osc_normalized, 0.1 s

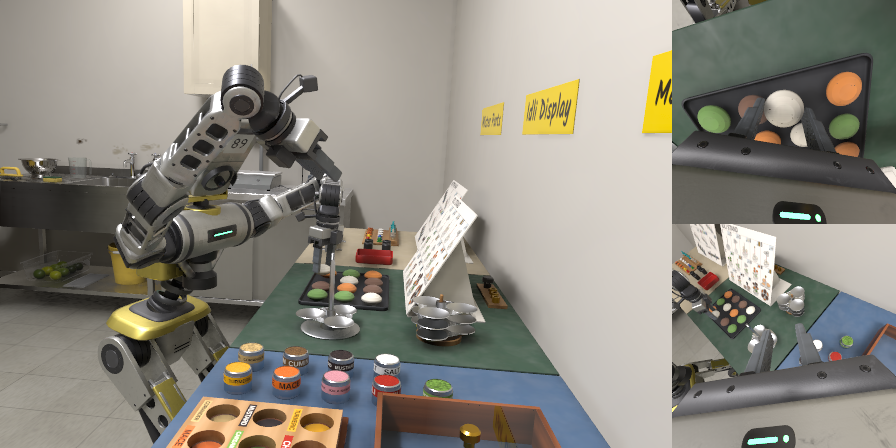R 545 -267 374, 30 76 -58, 93 -37 0, 32. L 298 220 63, -8 1 -100, 12 99 0, 53. Base. Camera 947 -1058 441, -43 89 -17, 90 44 4

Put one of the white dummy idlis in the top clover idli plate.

[0.000, 0.000, 0.000, 0.000, 0.000, 0.000, 0.42, 0.096, -0.098, 0.010, 0.002, 0.001, 0.011, 0.15, 0.000, 0.000, 0.000]
